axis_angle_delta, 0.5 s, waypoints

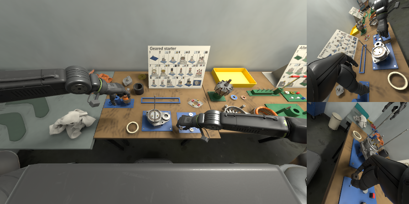R 331 -163 44, 2 -1 -100, 38 92 0, 8, tips 13 24 104, 13 53 105, 5 37 59, -8 34 53, -17 33 48. L 408 153 217, 0 0 -100, -57 82 0, 41, tips 13 -3 105, 13 -76 105, 5 -37 62, -8 -34 56, -17 -33 50. Base. Head 0 56. Camera 124 0 625, 56 0 -83, 0 -100 0

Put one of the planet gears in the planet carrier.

right position: 2.3 7.6 9.8; rotation: -0.07 -0.02 1.00 3.4; gripper: 0.0; thumb: 0.1 1.3 -0.4; index: 0.2 -1.3 -0.4; middle: 0.0 0.0 -0.4; ring: 0.0 0.0 -0.4; little: 0.0 0.0 -0.4
left position: 0.0 0.0 0.0; gripper: 4.1; thumb: 0.0 0.0 0.0; index: 0.0 0.0 0.0; middle: 0.0 0.0 -0.1; ring: 0.0 0.0 -0.1; little: 0.0 0.0 0.0
base: 0.0 0.0 0.0
head: 0.0 -0.1
